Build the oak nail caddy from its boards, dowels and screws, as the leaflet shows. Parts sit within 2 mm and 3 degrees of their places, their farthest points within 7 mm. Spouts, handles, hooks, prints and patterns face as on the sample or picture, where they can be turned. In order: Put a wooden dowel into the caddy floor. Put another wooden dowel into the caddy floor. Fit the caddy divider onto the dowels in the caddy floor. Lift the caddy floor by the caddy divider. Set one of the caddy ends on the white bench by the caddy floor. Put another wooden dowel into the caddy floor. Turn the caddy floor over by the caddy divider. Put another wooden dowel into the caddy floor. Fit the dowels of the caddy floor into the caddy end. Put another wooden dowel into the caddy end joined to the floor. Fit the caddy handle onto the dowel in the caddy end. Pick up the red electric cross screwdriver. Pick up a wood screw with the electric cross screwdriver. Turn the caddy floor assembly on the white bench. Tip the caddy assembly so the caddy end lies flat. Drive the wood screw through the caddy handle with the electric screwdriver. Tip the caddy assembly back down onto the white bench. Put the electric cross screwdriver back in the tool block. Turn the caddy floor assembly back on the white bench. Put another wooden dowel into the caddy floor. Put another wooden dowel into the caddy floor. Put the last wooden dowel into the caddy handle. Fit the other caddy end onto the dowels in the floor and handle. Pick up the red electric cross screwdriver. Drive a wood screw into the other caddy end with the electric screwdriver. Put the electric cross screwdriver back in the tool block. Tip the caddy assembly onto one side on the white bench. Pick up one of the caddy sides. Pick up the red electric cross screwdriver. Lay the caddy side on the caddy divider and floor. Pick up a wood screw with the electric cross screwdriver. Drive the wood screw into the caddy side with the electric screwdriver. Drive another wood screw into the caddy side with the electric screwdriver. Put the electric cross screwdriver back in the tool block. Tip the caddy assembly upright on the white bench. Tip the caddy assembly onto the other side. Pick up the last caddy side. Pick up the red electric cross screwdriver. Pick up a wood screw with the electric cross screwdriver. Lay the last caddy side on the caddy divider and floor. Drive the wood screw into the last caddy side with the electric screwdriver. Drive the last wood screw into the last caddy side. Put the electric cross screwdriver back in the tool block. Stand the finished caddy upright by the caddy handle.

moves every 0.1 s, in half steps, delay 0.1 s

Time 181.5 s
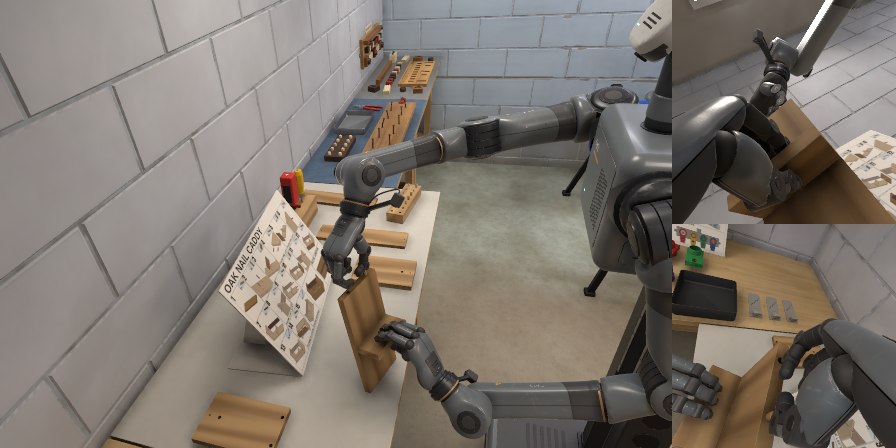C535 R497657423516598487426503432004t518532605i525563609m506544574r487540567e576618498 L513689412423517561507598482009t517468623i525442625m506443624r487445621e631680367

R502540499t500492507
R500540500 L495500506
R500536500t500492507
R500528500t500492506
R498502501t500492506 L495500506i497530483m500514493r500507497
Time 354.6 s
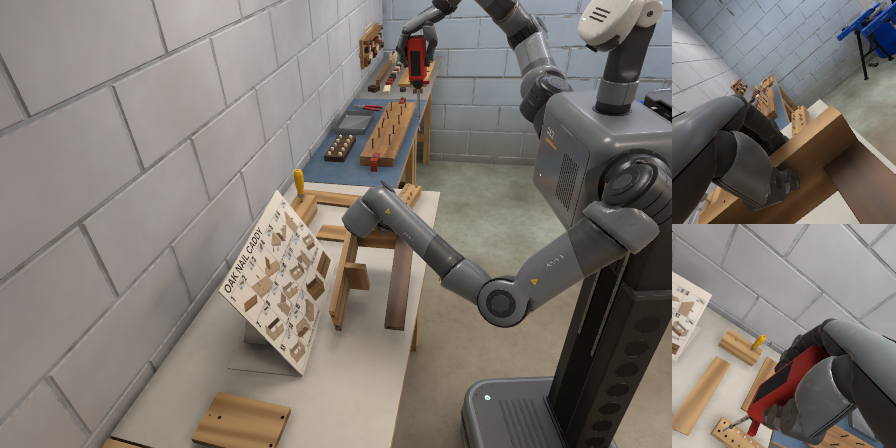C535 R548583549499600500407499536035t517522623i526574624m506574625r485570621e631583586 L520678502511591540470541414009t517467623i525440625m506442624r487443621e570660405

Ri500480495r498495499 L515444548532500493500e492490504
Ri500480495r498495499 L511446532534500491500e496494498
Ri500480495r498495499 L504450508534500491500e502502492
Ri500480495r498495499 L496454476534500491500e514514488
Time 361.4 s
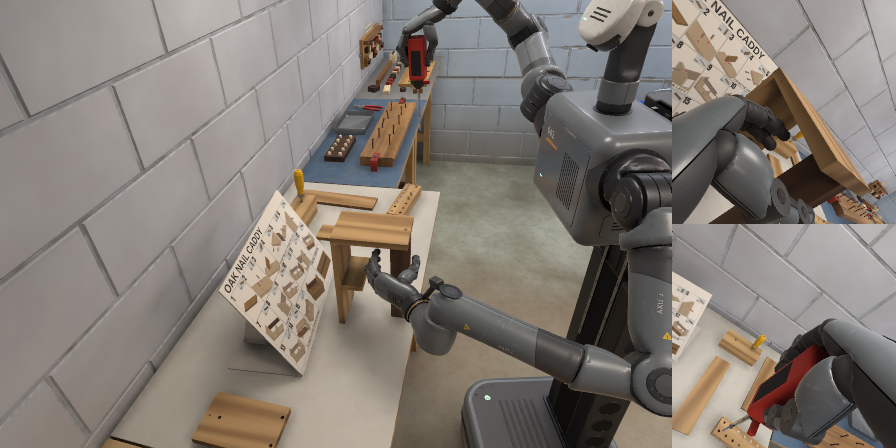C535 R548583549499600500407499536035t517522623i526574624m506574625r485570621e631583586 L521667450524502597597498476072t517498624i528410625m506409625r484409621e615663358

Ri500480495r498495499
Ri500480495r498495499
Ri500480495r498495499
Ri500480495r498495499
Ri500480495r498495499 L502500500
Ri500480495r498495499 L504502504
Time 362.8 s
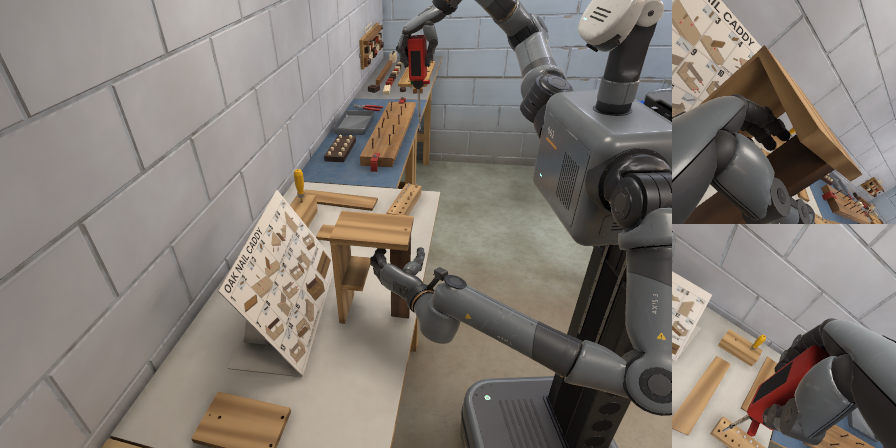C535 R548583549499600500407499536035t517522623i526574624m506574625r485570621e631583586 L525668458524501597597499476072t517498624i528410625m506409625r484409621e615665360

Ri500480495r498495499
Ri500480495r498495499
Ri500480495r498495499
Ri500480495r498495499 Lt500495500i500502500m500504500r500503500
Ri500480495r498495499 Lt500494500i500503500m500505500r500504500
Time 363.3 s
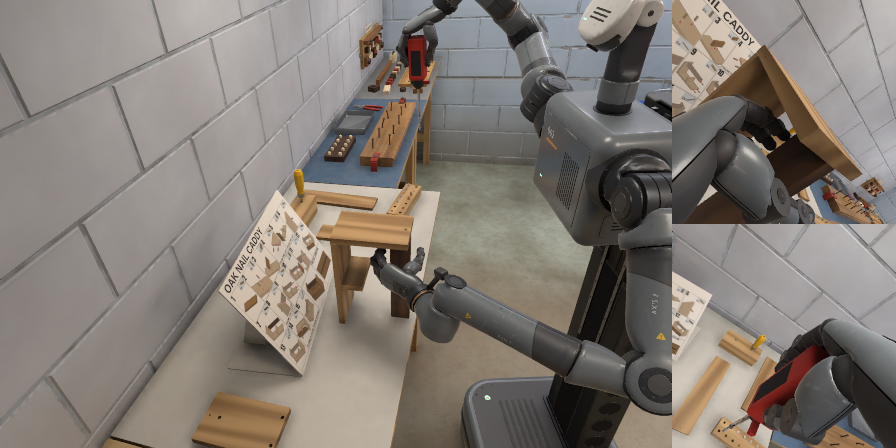C535 R548583549499600500407499536035t517522623i526574624m506574625r485570621e631583586 L525668458524501597597499476071t517497624i527410625m506410625r484410621e615665360

Ri500480495r498495499 Lm500505500r500504500
Ri500480495r498495499 Lt500495500i500503500m500505500r500504500
Ri500480495r498495499 Lt500495500i500503500m500505500r500504500
Ri500480495r498495499 Lm500505500r500505500
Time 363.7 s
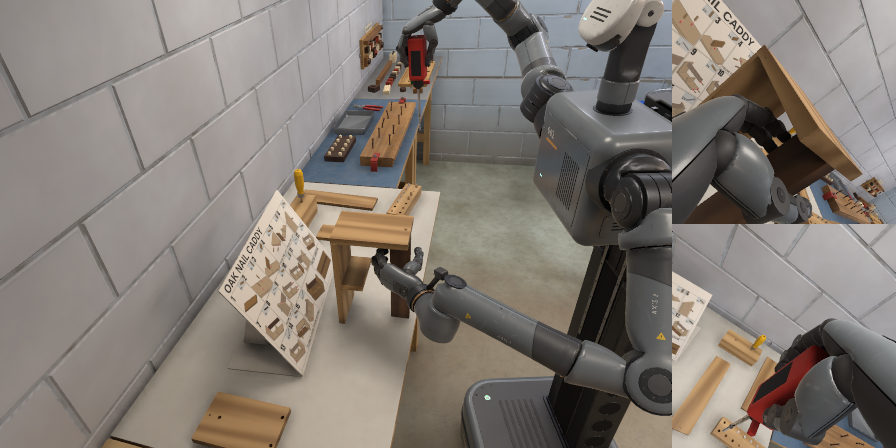C535 R548583549499600500407499536035t517522623i526574624m506574625r485570621e631583586 L525668458524501597597499476058t517490624i527414625m506416625r484415621e615665360

Ri500480495r498495499 Lt500496500i500503500m500505500r500505500
Ri500480495r498495499 Lt500496500i500503500m500505500r500505500
Ri500480495r498495499 Lt500496500i500503500m500505500r500505500
Ri500480495r498495499 Lt500496500i500503500m500500499r500505500
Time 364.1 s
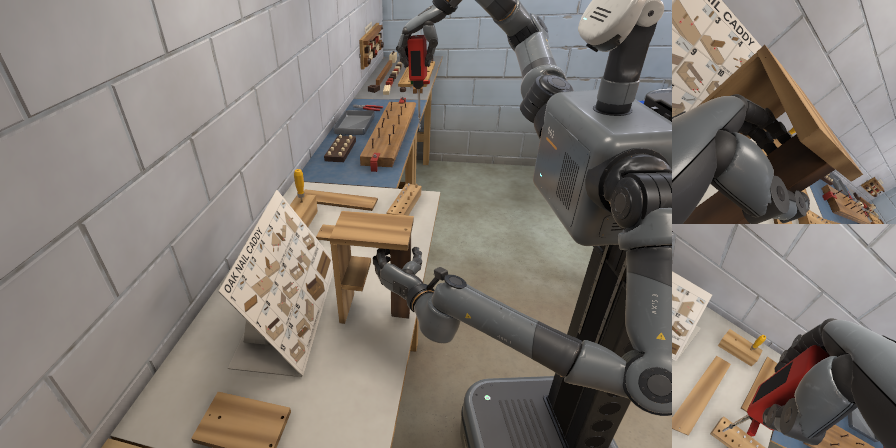C535 R548583549499600500407499536035t517522623i526574624m506574625r485570621e631583586 L525668458524501597597499476051t517486624i527417625m506421625r484420621e615665360

Ri500480495r498495499 Lt500496500i500504500m500499500r500501500
Ri500480495r498495499 Lt500501500i500505500
Ri500480495r498495499 Li500505499
Ri500480495m500475489r498495499 Li499506500
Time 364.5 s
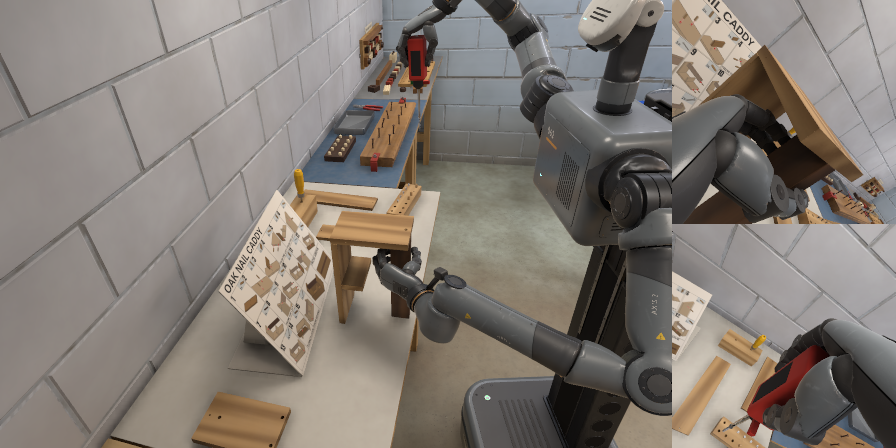C535 R548583549499600500407499536035t517522623i526574624m506574625r485570621e631583586 L525668458524501597597499476048t517485624i526422625m506420625r485421621e615665360

Ri500480495r498495499 Lt501486498i499508499m500504499r500502499
Ri500480495r498495499 Lt503465490i499519496m500511497r500505499
Ri500480495r498495499 Lt505449479i498529491m500516496r501508499
Ri500480495r498495499 Lt506449478i498530490m500515496r501508499
Ri500480495r498495499 Lt507449476i497533489m500517495r501509499
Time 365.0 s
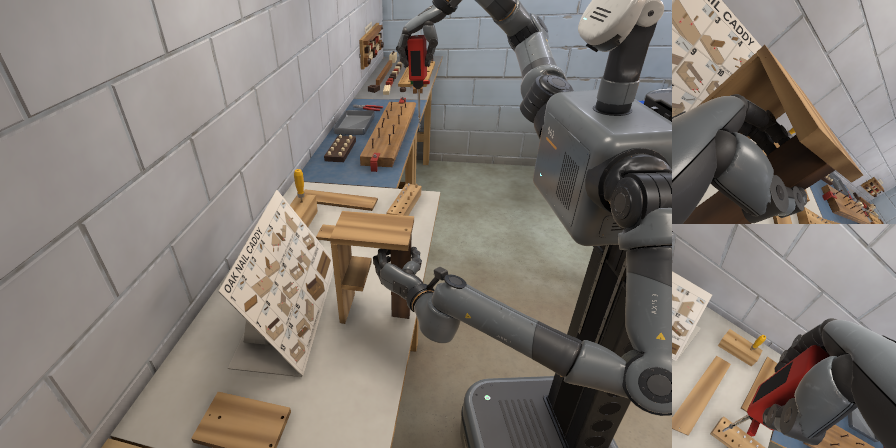C535 R548583549499600500407499536035t517522623i526574624m506574625r485570621e631583586 L525668458524501597597499476041t516481623i526424625m506423624r485422621e615665360

Ri500480495r498495499 L500500500
Ri500480495r498495499
Ri500480495r498495499
Ri500480495r498495499
Ri500480495r498495499
Ri500480495r498495499
Ri500480495r498495499
Ri500480495r498495499
Ri500480495r498495499
Ri500480495r498495499
Ri500480495r498495499
Ri500480495r498495499
Ri500480495r498495499
Ri500480495r498495499
Ri500480495r498495499
Ri500480495r498495499
Ri500480495r498495499
Ri500480495r498495499
Ri500480495r498495499
Ri500480495r498495499
Ri500480495r498495499
Ri500480495r498495499
Ri500480495r498495499
Ri500480495r498495499
Ri500480495r498495499
Ri500480495r498495499 L500500502
Ri500480495r498495499
Ri500480495r498495499
Ri500480495r498495499
Ri500480495r498495499
R496500494500498500500i500480495r498495499
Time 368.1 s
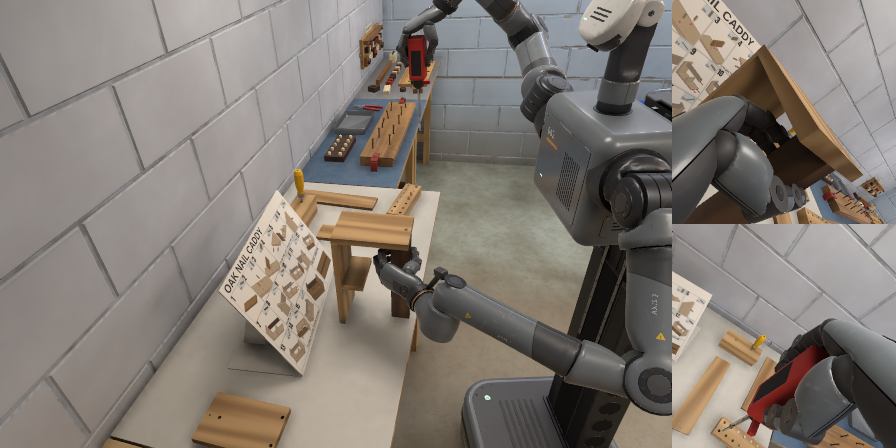C535 R548583549499600500407499536035t517522623i526574624m506574625r485570621e631583586 L525668458524501597597500476041t516481623i526424625m506423624r485423621e614665360

R492502484500494498500i500480495r498495499 Lt508449476m500516496r500509498
R481506466500486496500i500480495r498495499
R469510447500478494500i500480495r498495499
R459514431500472490500i500480495r498495499
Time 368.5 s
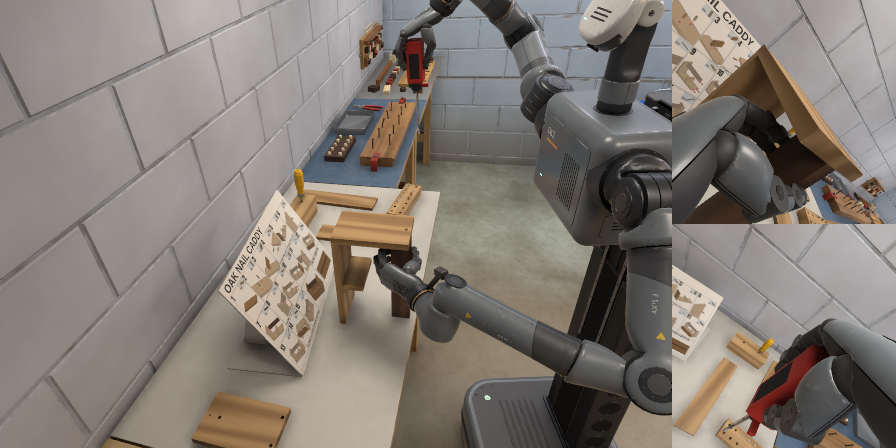C535 R544585542502600500404502526035t517522623i526574624m506574625r485570621e625581586 L525668458524501597597500476041t517481623i526424625m506423624r485423621e614665360

R453516421500466490500i500480495r498495499
R451516415500464490500i500480495r498495499
R453518415498466490500i500480495r498495499
R453518415498466490500i500480495r498495499
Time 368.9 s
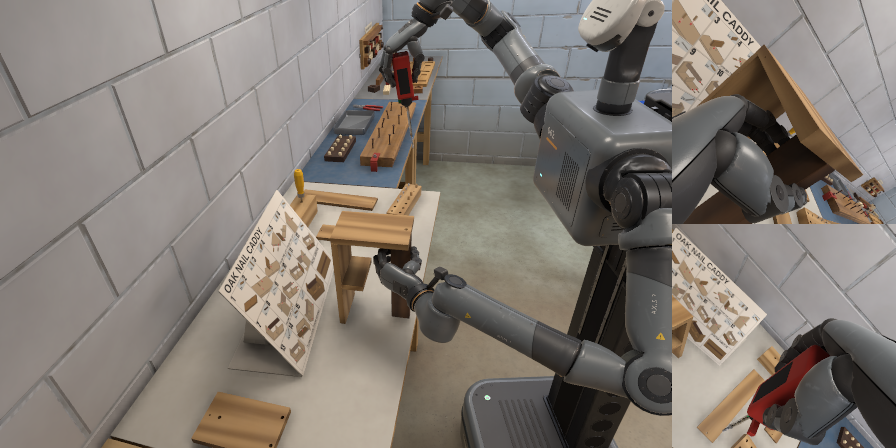C535 R535588527509600501400509504035t517522623i526574624m506574625r485570621e611579584 L525668458524501597597500476041t517481623i526424625m506423624r485423621e615665360

R453518415498464490500i500480495r498495499e417490467
R453518415500464490500i500480495r498495499
R457516415500466492500i500480495r498495499
R467512413496466496500i500480495r498495499
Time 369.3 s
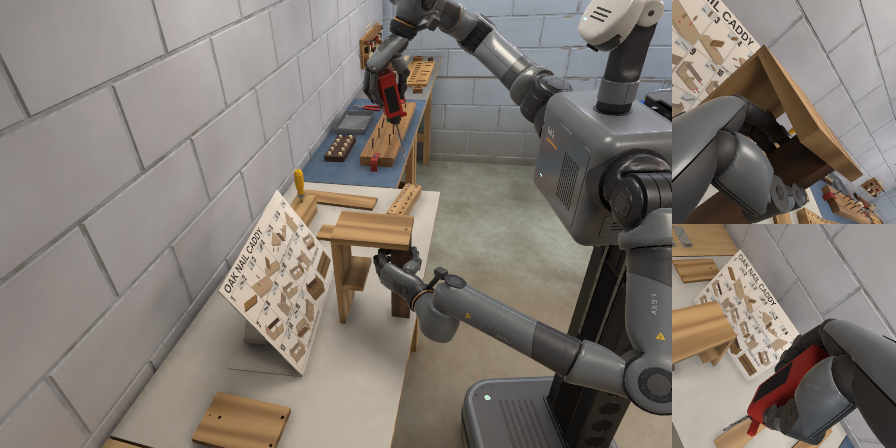C535 R524593506517598505405518474035t517522623i526574624m506574625r485570621e588577575 L525668458524501597597500476041t517481623i526424625m506423624r485423621e615665360

R482506410494468500500i500480495r498495499
R502498408492468508500i500480495r498495499
R518492406490468514500i500480495r498495499e476496476
R528490404488470516500i500480495r498495499
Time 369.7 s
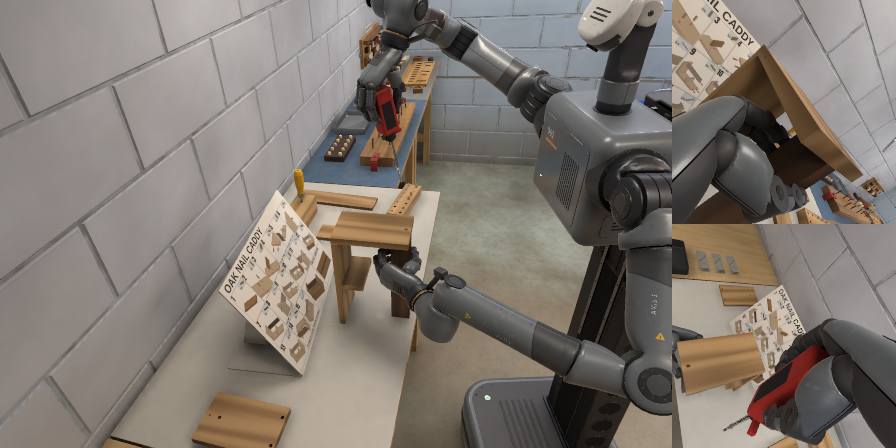C535 R523593485512599504414512450035t517522623i526574624m506574625r485570621e578577567 L525668458524501597597500476041t517481623i526424625m506423624r485423621e615665360

R530488403488472518500i500480495r498495499
R528490410488472518500i500480495r498495499
R527496420488474516500i500480495r498495499
R521508438490480512500i500480495r498495499
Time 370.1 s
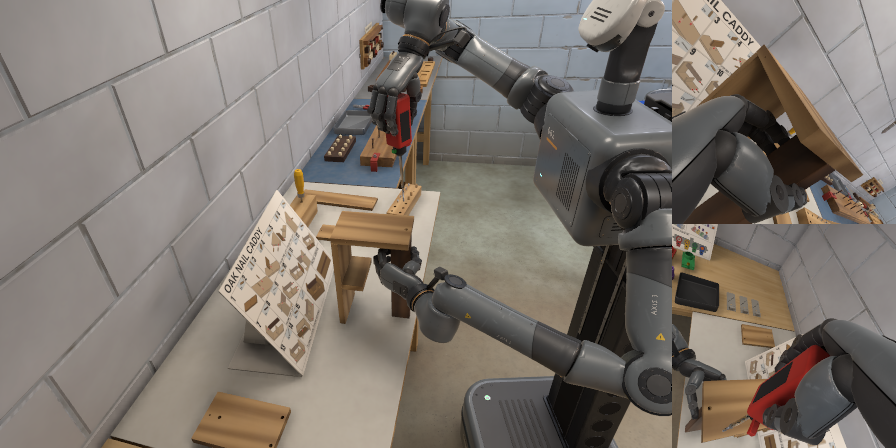C535 R529592465499600497426497433035t517522623i526574624m506574625r485570621e573577562 L525668458524501597597500476041t517481623i526424625m506423624r485423621e614665360

R513518458494488508500i500480495r498495499
R508526480496494504500i500480495r498495499
R502530494i500480495r498495499
R500524502i500480495r498495499
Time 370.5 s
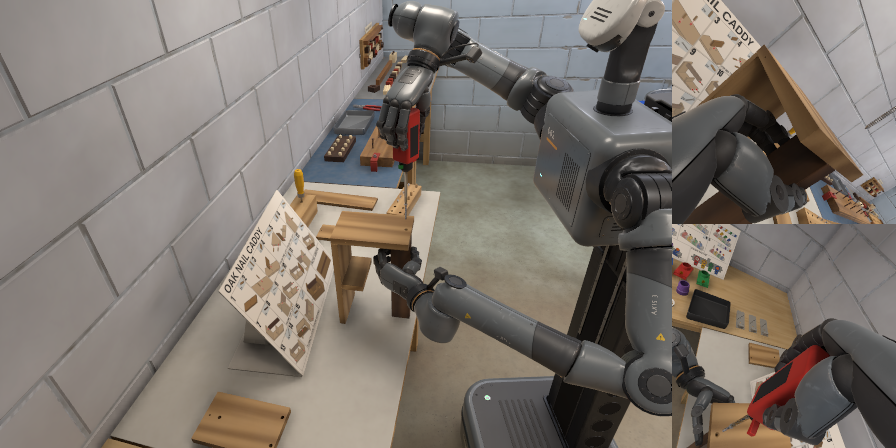C535 R530598459496600494430492429035t517522623i526574624m506574625r485570621e571580561 L525668458524501597597500476041t517481623i526424625m506423624r485423621e614665360

R500514502i500480495r498495499e504500506
R500506502i500480495r498495499e504498504
Ri500480495r498495499e502498502
Ri500480495r498495499
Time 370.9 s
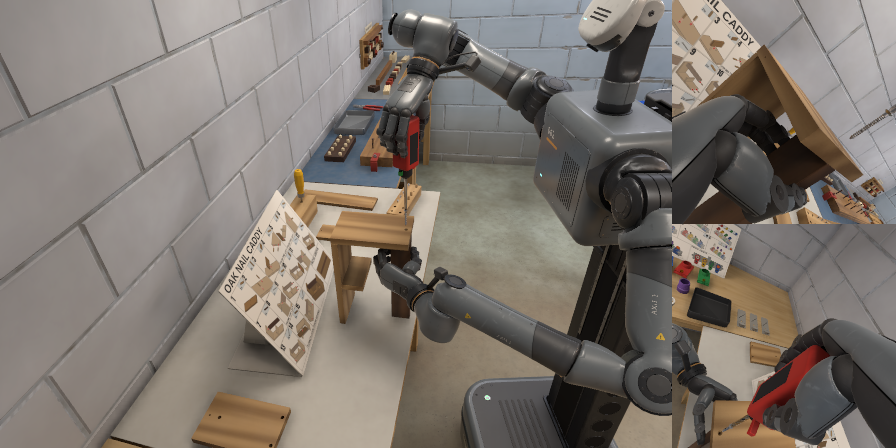C535 R530600459496600493430492429035t517522623i526574624m506574625r485570621e571580562 L525668458524501597597500476041t517481623i526424625m506423624r485423621e615665360

R500498500i500480495r498495499
Ri500480495r498495499
Ri500480495r498495499
Ri500480495r498495499
Ri500480495r498495499
R500498502i500480495r498495499
Ri500480495r498495499 Lt509448475
Ri500480495r498495499
Ri500480495r498495499
Ri500480495r498495499
R502500498i500480495r498495499
R502504496502500500500i500480495r498495499
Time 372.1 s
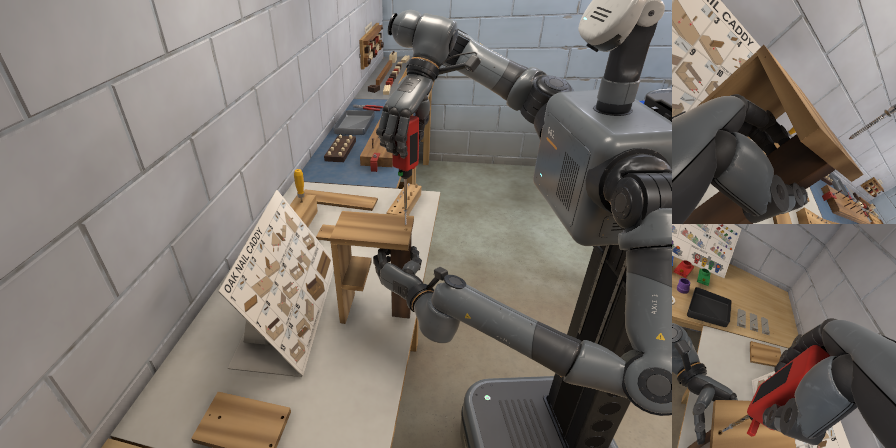C535 R530600459496600493430492429035t517522623i526574624m506574625r485570621e571580562 L525668458525501597597500475041t518481623i526424625m506423624r485423621e615665360

R502506494i500480495r498495499
R502508494502498500500i500480495r498495499
R504510496i500480495r498495499
R502512500502500500500i500480495r498495499
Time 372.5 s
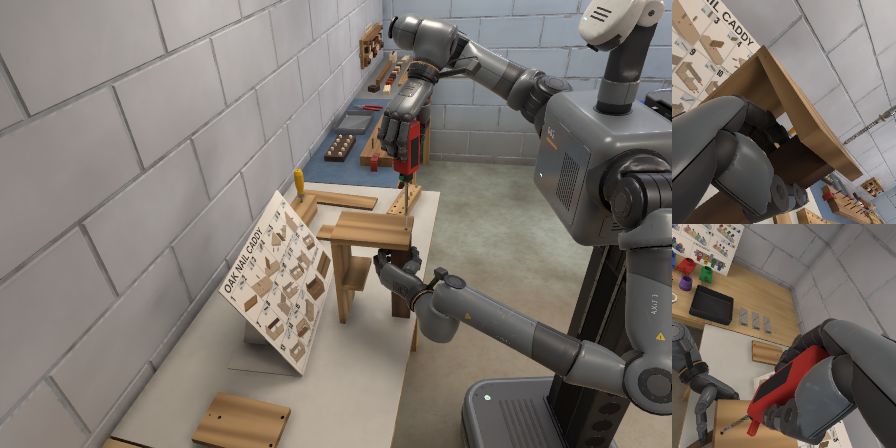C535 R531603458496600495431494428035t517522623i526574624m506574625r485570621e570580561 L525668458525501597597500475041t518481623i526424625m506423624r485423621e615665360

R500512502i500480495r498495499
R500512500i500480495r498495499
R500512500i500480495r498495499
R502510500i500480495r498495499
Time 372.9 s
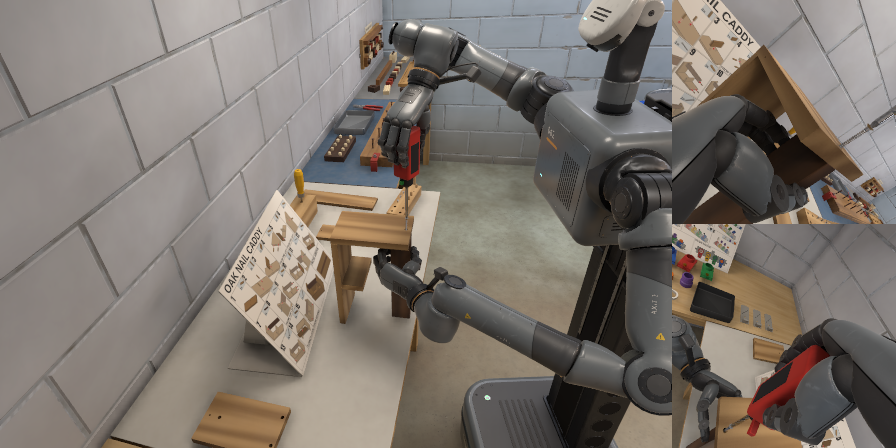C535 R531605458496600496431494428035t517522623i526574624m506574625r485570621e570581561 L525668458524501597597500476041t518481623i526424625m506423624r485423621e615665360

R502506500i500480495r498495499
Ri500480495r498495499
R500500502i500480495r498495499
R500502502i500480495r498495499
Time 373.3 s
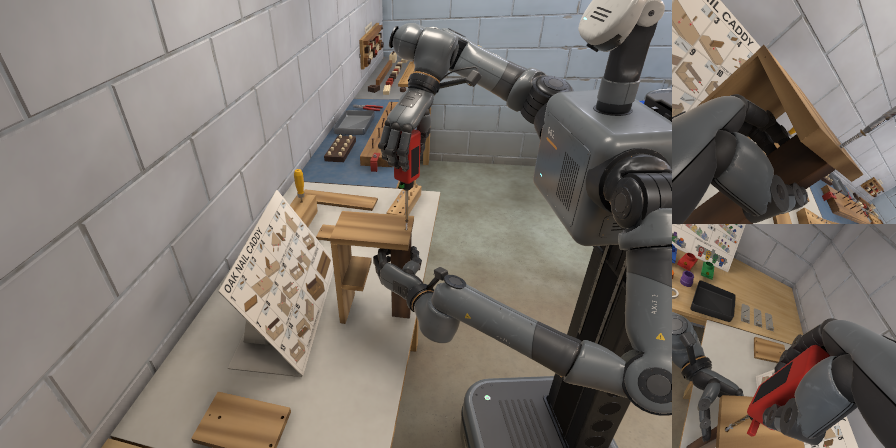C535 R531607458496600496431494428035t517522623i526574624m506574625r485570621e570581562 L525668458525501597597500475041t518481623i526424625m506423624r485423621e615665360

Ri500480495r498495499 Lt507448475r500508499
Ri500480495r498495499
Ri500480495r498495499
Ri500480495r498495499
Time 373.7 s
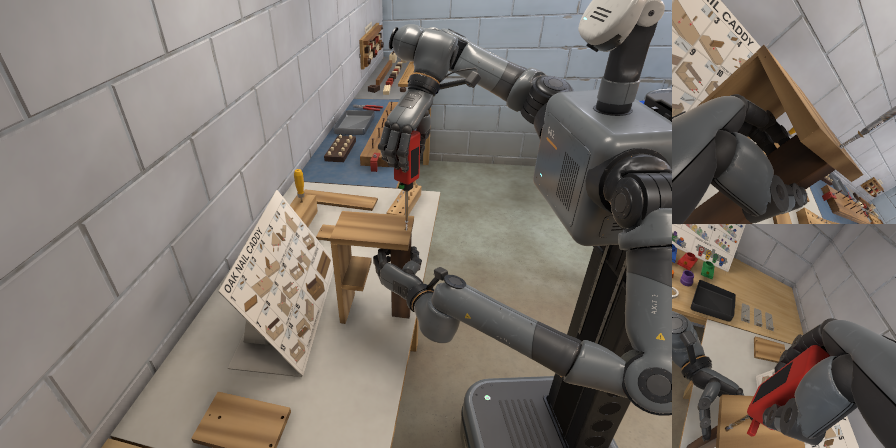C535 R531607458496600496431494428035t517522623i526574624m506574625r485570621e570582562 L525668458524501597597500476041t517481623i526424625m506423624r485423621e615665360

Ri500480495r498495499
Ri500480495r498495499
Ri500480495r498495499
Ri500480495r498495499
Ri500480495r498495499
R500498500i500480495r498495499
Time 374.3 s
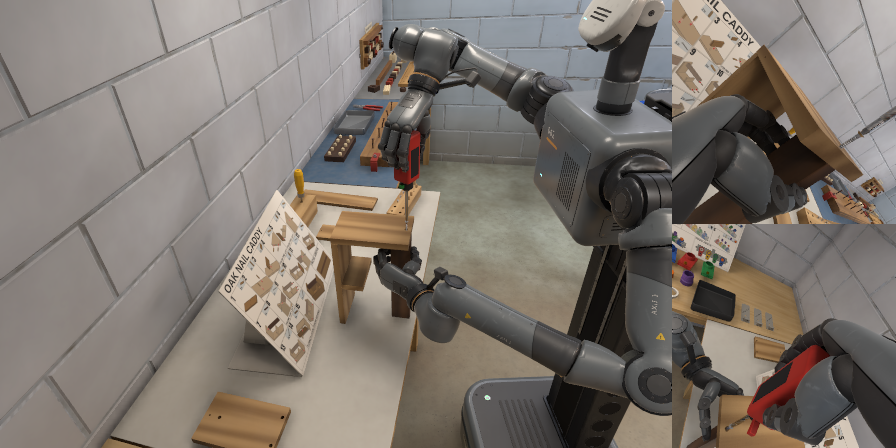C535 R531607458496600496431494428035t517522623i526574624m506574625r485570621e570582562 L525668458524501597597500476041t517481623i526424625m506423624r485423621e615665360

R500500500i500480495r498495499
R500502500i500480495r498495499
R500506500i500480495r498495499
R500508500i500480495r498495499
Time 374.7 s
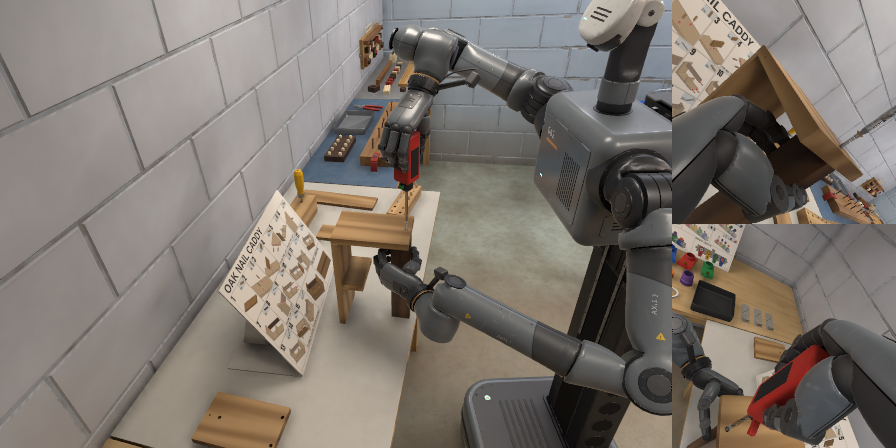C535 R531608458496600495431494428035t517522623i526574624m506574624r485570621e570582562 L525668458524501597597500476041t517481623i526424625m506423624r485423621e614665360

R500512500i500480495r498495499
Ri500480495r498495499
R498514502i500480495r498495499
Ri500480495r498495499
